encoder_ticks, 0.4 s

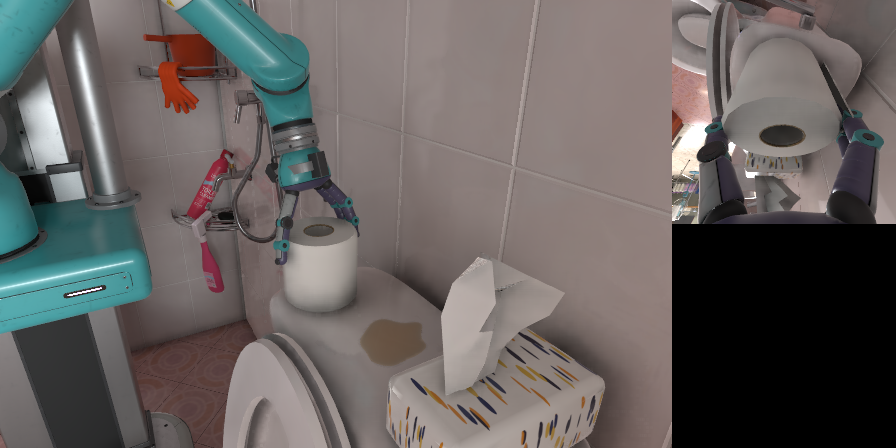R joints -70 36 97 -36 45 -28, 267 410 872, 30 8 -95, -26 97 0, 105, tips 0 -65 122, 10 55 123, -10 54 123. Torso joints 514. Camera 765 186 1130, -82 41 -39, 45 89 -1
1247,2462,3153,1642,2558,1725,105,0,-65,122,10,55,123,-10,54,123,514

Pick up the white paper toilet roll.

1249,2463,3152,1642,2557,1724,80,0,-45,127,10,46,126,-10,45,126,514
